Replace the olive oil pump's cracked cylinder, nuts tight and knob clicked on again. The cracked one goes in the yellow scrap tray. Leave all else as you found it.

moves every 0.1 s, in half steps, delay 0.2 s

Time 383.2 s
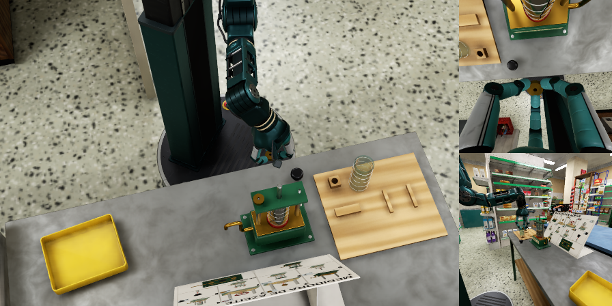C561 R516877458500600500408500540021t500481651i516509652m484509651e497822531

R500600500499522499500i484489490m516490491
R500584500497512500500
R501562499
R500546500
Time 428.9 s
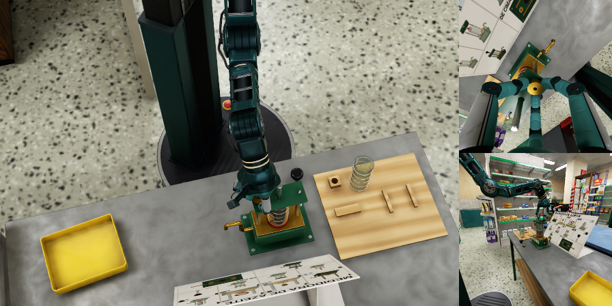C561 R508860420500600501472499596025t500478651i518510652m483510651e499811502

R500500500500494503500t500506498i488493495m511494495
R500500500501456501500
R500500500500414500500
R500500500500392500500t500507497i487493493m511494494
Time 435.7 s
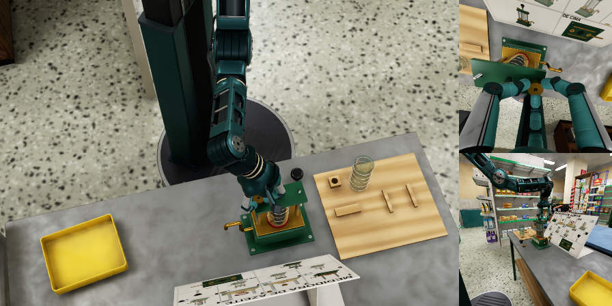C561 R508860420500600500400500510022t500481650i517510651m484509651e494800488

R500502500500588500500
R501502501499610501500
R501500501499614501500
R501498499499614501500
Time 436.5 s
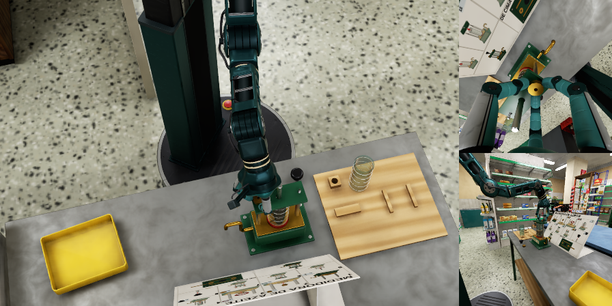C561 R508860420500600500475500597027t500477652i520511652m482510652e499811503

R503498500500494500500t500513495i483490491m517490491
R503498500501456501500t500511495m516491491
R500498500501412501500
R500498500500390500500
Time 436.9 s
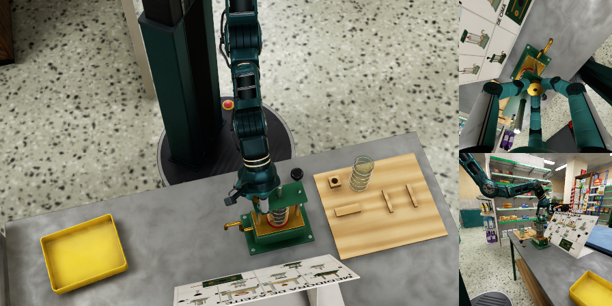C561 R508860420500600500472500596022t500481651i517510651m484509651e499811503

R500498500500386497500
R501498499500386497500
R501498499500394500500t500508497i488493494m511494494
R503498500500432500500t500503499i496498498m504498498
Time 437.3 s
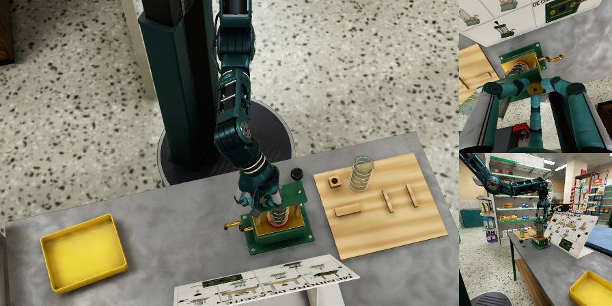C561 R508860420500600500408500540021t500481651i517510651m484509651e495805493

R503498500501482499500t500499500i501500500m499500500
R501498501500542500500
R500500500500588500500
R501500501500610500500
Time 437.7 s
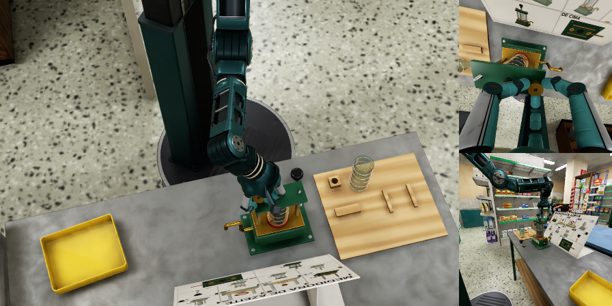C561 R508860420500600500403500523025t500479651i518510651m482510652e494802490

R501500501499614501500m502499499
R500500500499614501500i499499500
R500502500499606501500t500497502i501501501m500500502
R501500499497568500500t500500501i498499500m501499500
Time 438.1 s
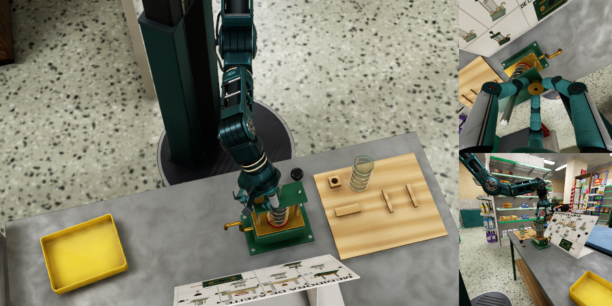C561 R508860421500600501440499580025t500479651i519511652m483510651e496808498

Rt500506498i491495496m509495496
Rt500514494i483490491m516491491
R500500500501494501500t500513494i482490490m517490490
R500500500501456501500t500507497i489493494m511494494
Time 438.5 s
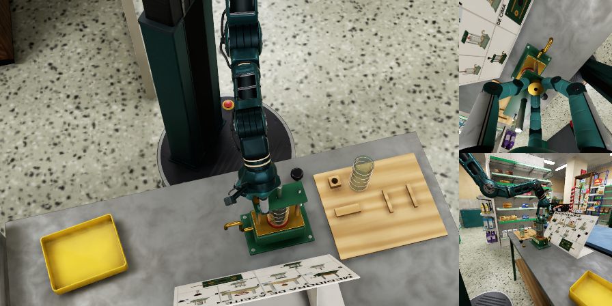C561 R508860420501600500477500597023t500480651i518510652m484509651e499811503

R499500501500412500500m510494495
R499498501499390499500t500507497i487493494m511494494
R499498499500386500500t500509496i486492492m513493493
R499500499500386500500t500510495i484491491m515492492
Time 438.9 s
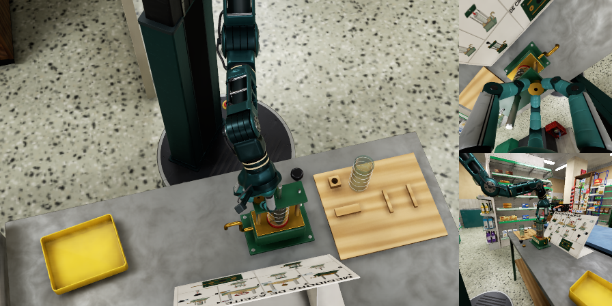C561 R508860420500600500439499580022t500481651i517510651m485509651e498810501

R499498499500394497500t500508497i487493494m512493494
R500498497500432497500t500503499i496498498m504498498
R500498497501482499500t500499500i501500500m499500500
R501500499501542501500t500499500
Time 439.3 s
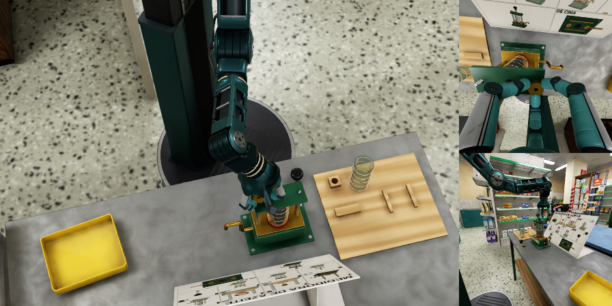C561 R508860421500600500401500512022t500481651i517510651m484509651e494801489

R500500500501588501500t500499500
R500500503500608500500
R501500501499612501500
R501500501499614501500
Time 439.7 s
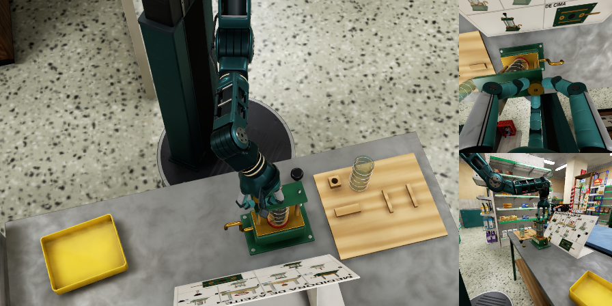C561 R508860420500600501419499558025t500479651i519511651m483510652e495807496

R501500499497608500500t500497501i500500501m498501501
R501500499497568500500t500502499i497499499m502499499
Rt500507497i490494495m510494495
Rt500513495i483490491m517490491
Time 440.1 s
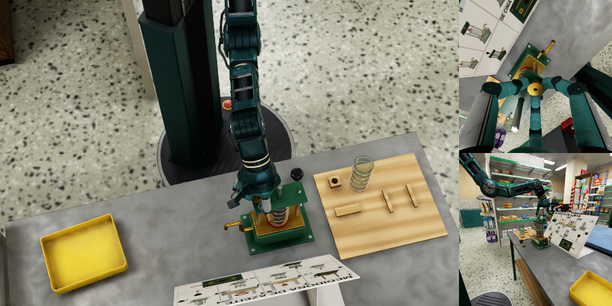C561 R508860420500600500472500596027t500478652i519511652m482510652e499811502

R500500500500492500500t500510496i485492492m514492492
R500500500500456500500i486492493m514492493
R500500500501414501500
R500500500501390501500
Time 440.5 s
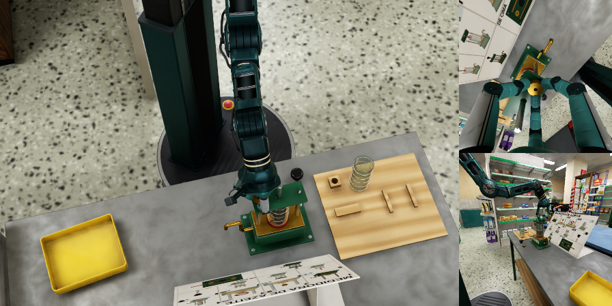C561 R508860420500600500465500594022t500481651i517510651m484509651e499811502

R500500500501386499500t500511495i484491491m515491491
R500500500501386499500
R500500500500394497500t500508497i488493494m512493494
R501500499500432497500t500503499i496498498m504498498
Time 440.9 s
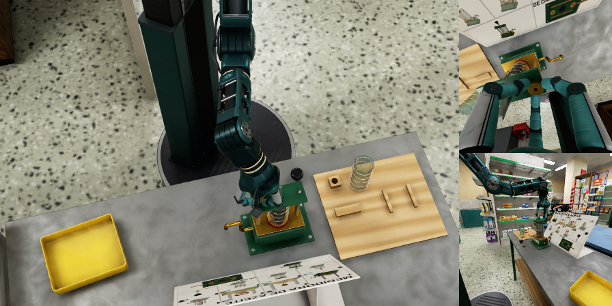C561 R508860420499600500408499540021t500481650i517510651m484509651e495805493

R501500499500482500500t500499500i501500500m499500500
R501500499500542500500
R500500500500588500500
R501500501500608500500
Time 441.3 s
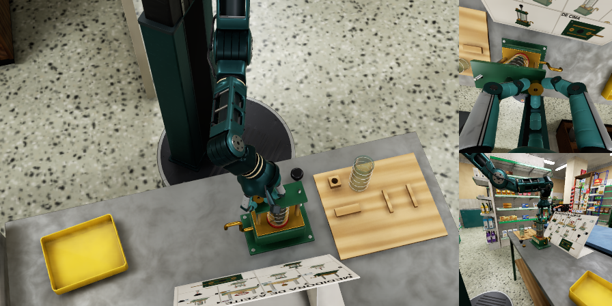C561 R508860420500600500403500523025t500480651i518511651m482510651e494802490

R501500501499612501500
R500500500499614501500
R500500500500606500500t500497501i502501501m500500501
R501500499499568501500t500500501i498499499m502499499
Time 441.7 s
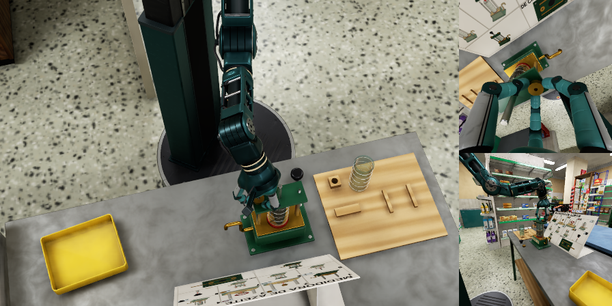C561 R508860420500600501449499586025t500479651i519511651m483510651e498810501

Rt500506498i490495496m510494496
Rt500513494i483490491m516491491
R500500500500492500500t500510495i486492493m514492493
R499500501500456500500t500506497i490494495m510494495
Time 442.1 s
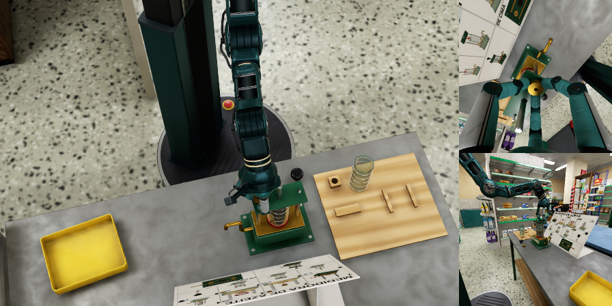C561 R508860420500600500477500597022t500480651i517510651m484509651e500811503

R499498501500414500500
R499498501500390500500t500507498i489494495m511494495
R499500499501384499500t500509497i487493494m512493494
R499500499501384499500t500510496i485492492m514492492
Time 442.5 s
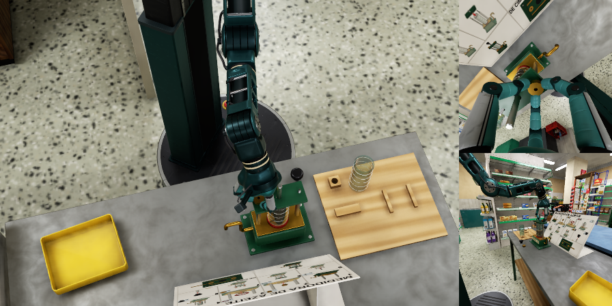C561 R508860420499600500440499580022t500480651i517510651m484509651e498810501

R499498499500394497500t500510495i484491491m515491491
R501498499500432497500
R501498499501472499500
Ri484491492
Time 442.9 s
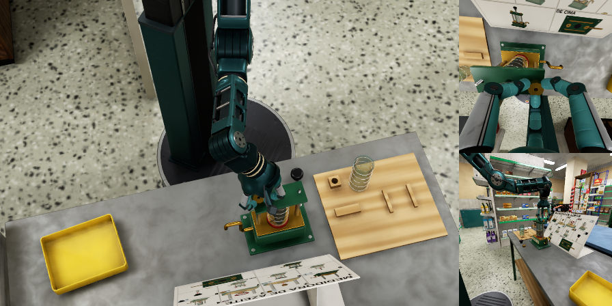C561 R508860420500600500401500515021t500481651i517510651m484509651e494802490

hold
Rt500507497i488493494m512493494
R500500497500502500500t500502499i496498498m504498498
R500500497500510500500t500499500i501500500m499500500
R499500499500546500500
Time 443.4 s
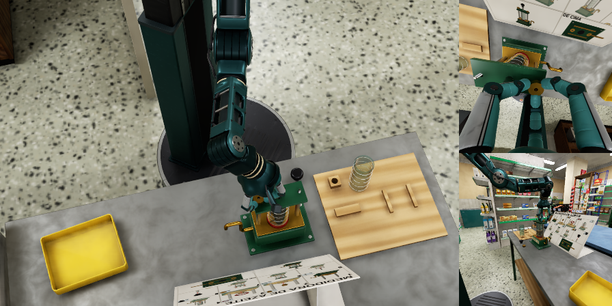C561 R508860420500600500400500510021t500481651i517510651m484509651e494800488

R499500499500586500500
R500500500500608500500
R501500501499614501500m502499499
R501500501499614501500t500502500i499499500
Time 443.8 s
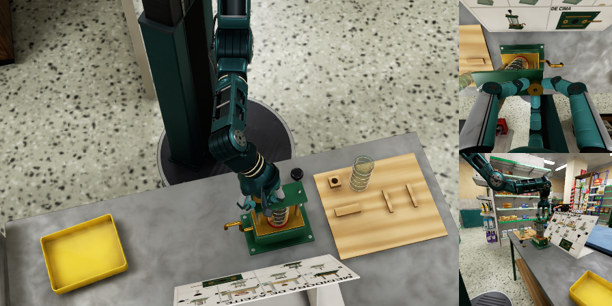C561 R508860420500600501413500549025t500479651i518510651m482510651e495807496

R503500500499606501500t500497502i501500502m499501501
R501500499497566500500t500497501i499499501m498501501
R500502500499524499500t500501500i499499500m502499500
R500502503500504500500t500508497i490494495m510494496
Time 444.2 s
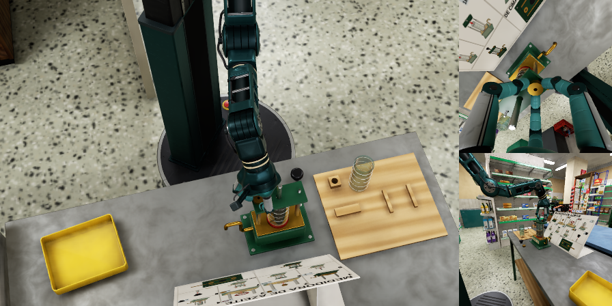C561 R508860420500600501466499594026t500479652i518511652m482510651e499810502

R500502503501494501500t500514494i484491491m517490491
R501500501501456501500t500513494i483490490m517490490
R501500501503414500500t500507497i490494495m511494494
R501500501501390499500i489494494m511494494
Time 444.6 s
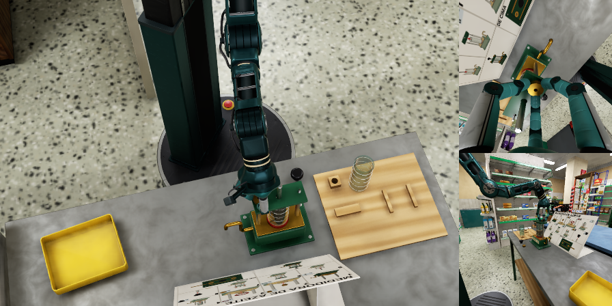C561 R508860420500600500472500596022t500481651i517510651m483510651e499811502

R499500501499386499500t500508496i487493493m513493493
R499500501499386499500t500510496i485492492m515491492
R500498500500394500500t500508497i488493494m512493494
R500498500501432499500t500503499i496498498m504498498
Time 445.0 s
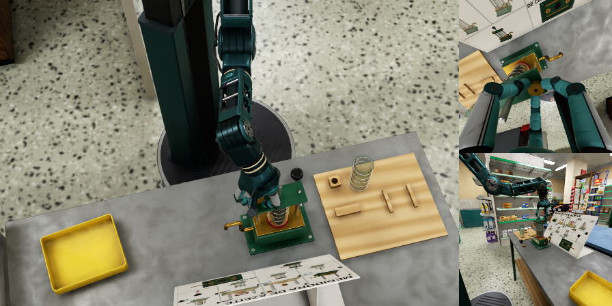C561 R508860420499600500413500549022t500481651i517510651m483510651e495805493

R500500500501482499500t500499500i501500500m499500500
R499500501500542500500t500499500
R499500501500588500500
R500500503500608500500
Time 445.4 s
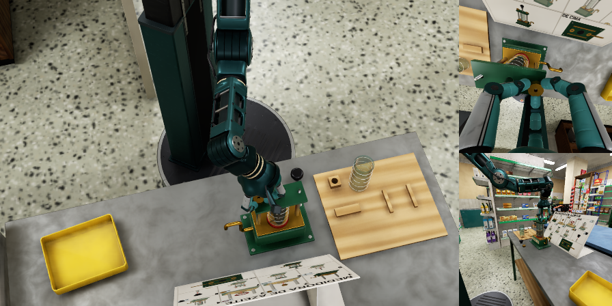C561 R508860420500600500401500516024t500481651i518510651m482510652e494802490

R501500501500614500500
R500500500499614501500
R500500500499608501500t500497501i502501501m500500501
R501500499499568501500t500500501i499499500m501499500
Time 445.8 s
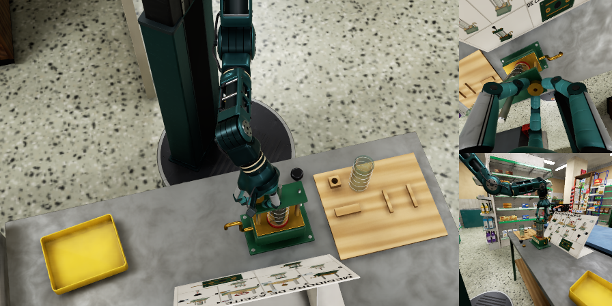C561 R508860420500600501440499580025t500480651i518511651m482510651e497810500

Rt500507497i491495496m509495496
R500500500499504501500t500513495i484491492m516491492
Rt500511495m514492492
R500496500t500507497i489494495m510494495
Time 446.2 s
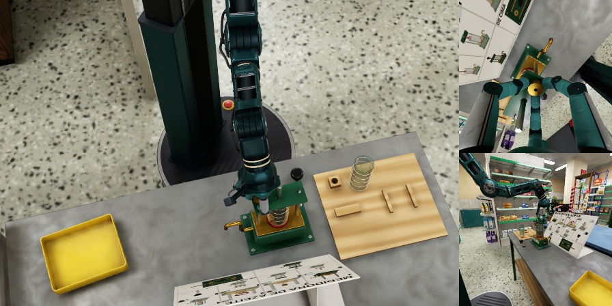C561 R508860420500600501476500597023t500480651i518510651m483510651e499811503

R501492499500494500500i490494495
R500494500500456500500
R500494500500412500500t500509496i488493494m512493494
R500494500500390500500t500511495i486492492m513492492
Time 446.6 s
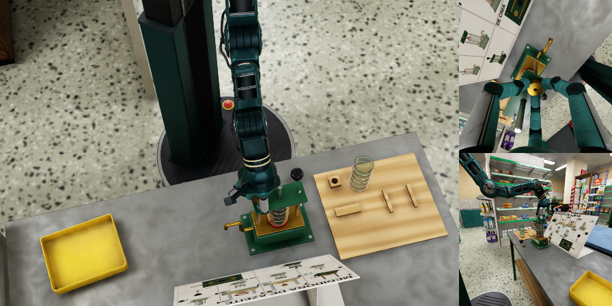C561 R508860420500600500475500597022t500481651i517510651m484509651e499811503

R500498500500386500500t500512494i485491491m515491491
R499500499501386499500
R500500497500394497500i485491492
R501498499500432497500i486491492m514491492
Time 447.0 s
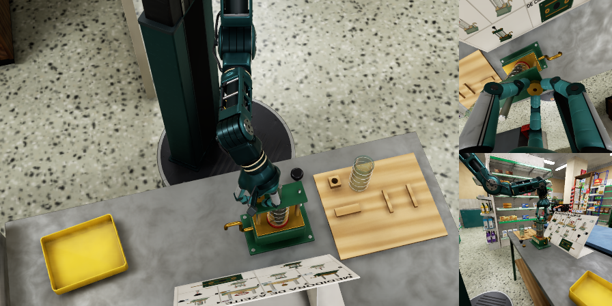C561 R508859421499600500418499558021t500480651i516509651m484509651e496807496

R500498500499472499500
hold
Rt500510495i488493494m512493494
R503498500t500508497i491494496m509494496
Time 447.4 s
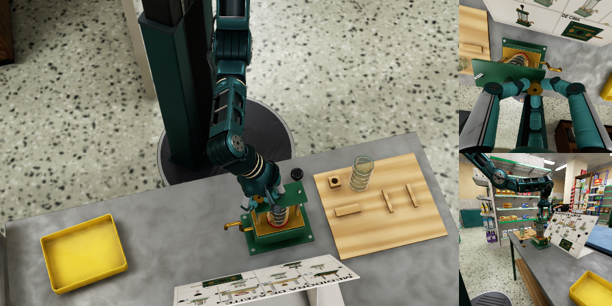C561 R508859420500600500400500510021t500481651i516509651m484509651e494800488

R501488499i491494496m509494496
R500478503501502501500m509494495
R492476523500512500500t500510496i489493494m511492494
R485482552500522500500t500508496i491494495m509494495
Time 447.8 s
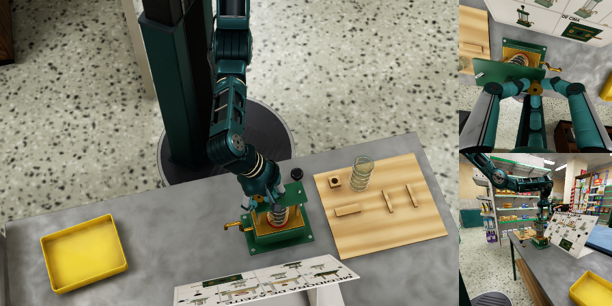C561 R508858420500600500400500510022t500480651i517510651m484509651e494800488

R475492577500528500500t500509496i490493495m510493495
R468500593500532500500t500511495i488492494m512492494
R464514600503532500500t500512494i486491492m514491492
R468528596503530500500t500513494i486491492m514490492
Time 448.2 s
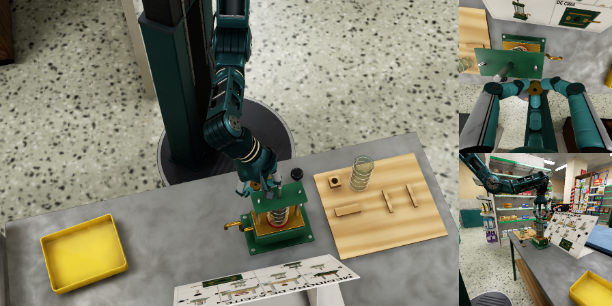C561 R505854429500600499403500522022t500480651i517510651m484509651e493808498

R475554577501526501500i486491492m514490492
R480578557501524501500i486491492m514490492
R487596534500520500500t500508496i491494495m508493495
R494602519500516500500t500509496i491493495m509493495
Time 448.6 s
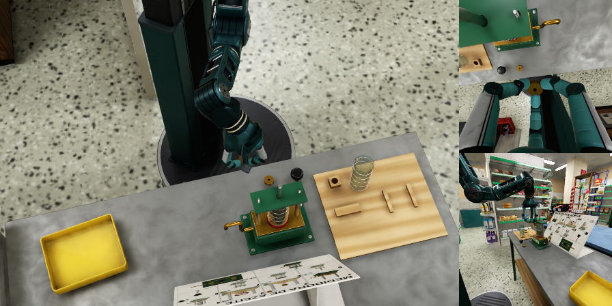C561 R498863450500600500411500545021t500480651i516509651m484509651e493820523

R497606509500512500500t500511495i489492494m511492494
R499606501499512501500t500512494i487491492m513491492
R499604499499510501500t500513494i486490492m514490492
R501598499499508501500i486490492m514490492
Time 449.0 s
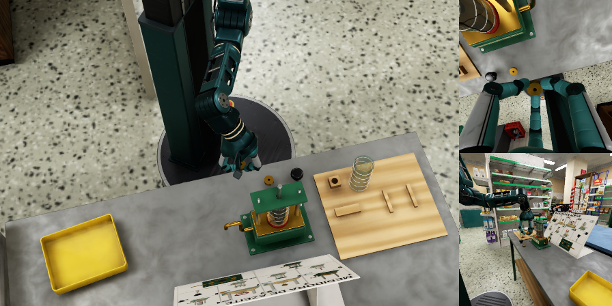C561 R496882454500600501416500554022t500480651i516509651m484509651e493821528

R501586499500506500500i486490492m513490492
R500570500i487490492m513490492
R500552500i487490492m513490492
R500538500497500500500i487490492m513490492
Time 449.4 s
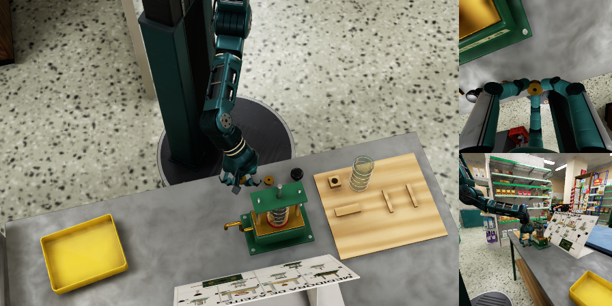C561 R496902454500600501420499559021t500480651i516509651m484509651e493820524

R500524497i487490492m513490492
R500518500t500510496i490492495m510492495
Rt500503499i496497499m503497499
Rt500499500i501500500m499500500
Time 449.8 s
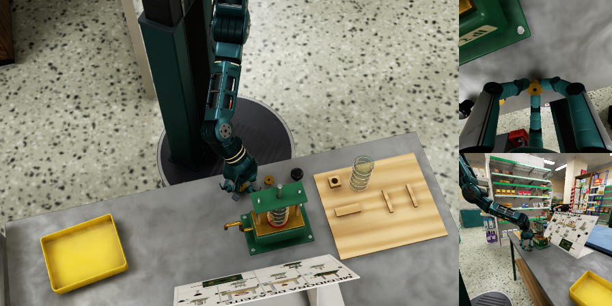C561 R496912453500600500420500560021t500480651i516509651m484509651e492818518

R500500500t500499500
Rt500498499i501501499m499501499
Rt500498500i502501500m498501500
Rt500495500i505503500m494503500
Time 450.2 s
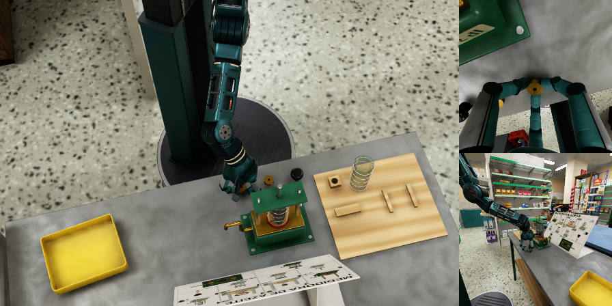C561 R496913453500600500420500560025t500478652i518510651m483510651e492818518

Rt500495501i505503501m494504501
Ri505503501
Rt500498501m497502501
hold
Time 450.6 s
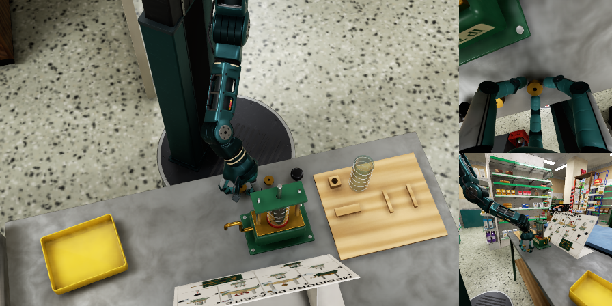C561 R496913453500600500420500560035t500473652i522513651m478513651e492818518

Rt500499500
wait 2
R500472500
R500442500
R500414500
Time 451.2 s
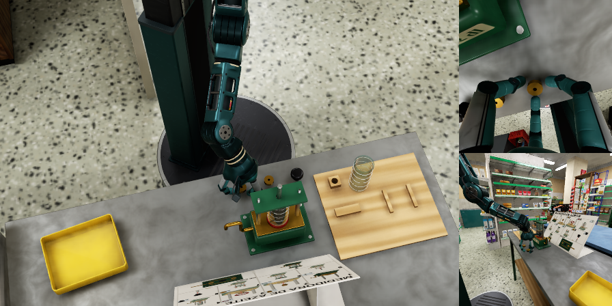C561 R496912453500600500420500560040t500472652i524514652m476514652e492818518

R501398501
R500388500
R500386500
R500386500
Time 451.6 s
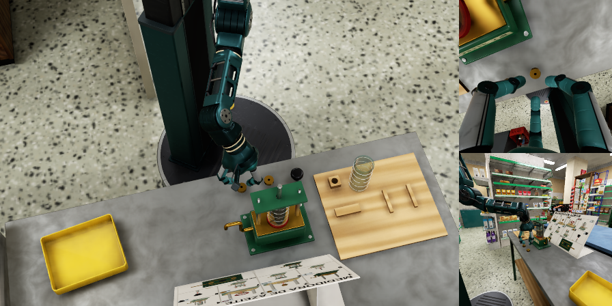C561 R496893453500600499420500560040t500472652i524514652m476514652e493821527

R501386499
R504386496
R508388488503502500500t500499500i501501500m499501500
R516390477503504500500
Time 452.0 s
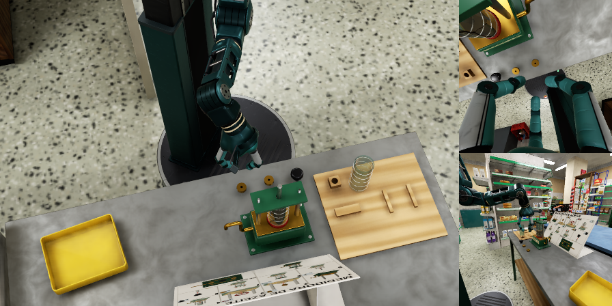C561 R497867453500600499420500560040t500472652i524514652m476514652e494821528

R526396466501506499500
R541412450500510500500
R551430436500514500500t500499500i501501500m499501500
R561454423501516499500
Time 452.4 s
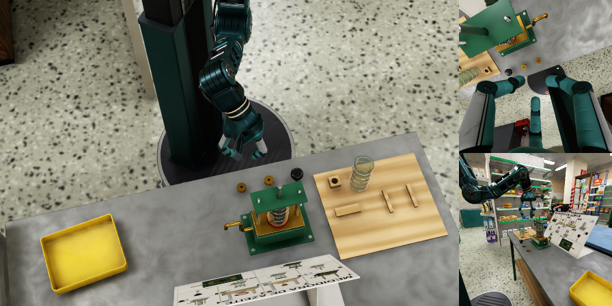C561 R500847448500600500422500562042t500471652i525515652m475515652e493819520

R566476417501516499500t500498500
R568500415500516500500t500499500m499501500
R562520424499514501500
R539548452497508500500
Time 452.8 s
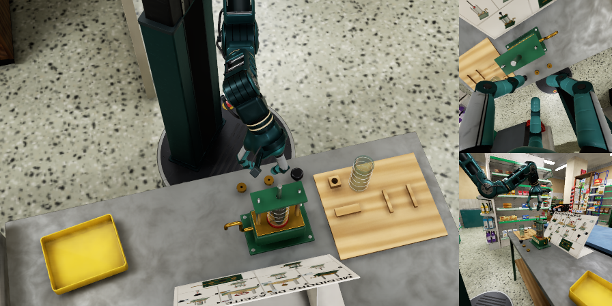C561 R514839432500600501430499571044t500469652i526515652m474515652e498812504

R515566481
R501566499499502499500
R497552503
R499538501
